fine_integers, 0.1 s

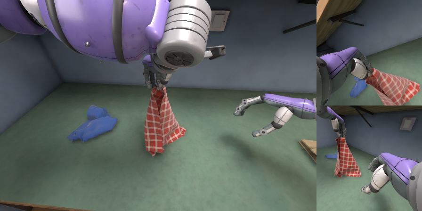R 463 -222 202, -10 52 -85, 87 46 18, 59, tips 15 10 125, 22 84 125, 4 84 125, -13 84 122. L 508 56 276, 15 9 -98, -87 -47 -18, 0, tips 16 -45 122, 20 -59 125, 4 -59 125, -13 -54 121. Base. Head 8 42. Camera 177 12 495, 74 10 -67, 14 -99 0
46314,-22238,20239,-13516,-23638,-5876,5918,1518,978,12451,2153,8375,12535,394,8417,12546,-1286,8425,12165,50760,5638,27556,-25644,15273,-1293,0,1567,-4485,12174,2034,-5855,12520,398,-5919,12524,-1253,-5433,12142,0,0,0,1385,7307

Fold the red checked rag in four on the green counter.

46296,-22224,20236,-13515,-23633,-5873,5953,1547,1005,12448,2146,8320,12536,397,8353,12552,-1281,8399,12167,51693,6784,25654,-25881,14964,-1163,0,1833,-6206,11363,1989,-4473,11992,484,-5256,12270,-1254,-5457,12143,-16,2,2,1383,7306
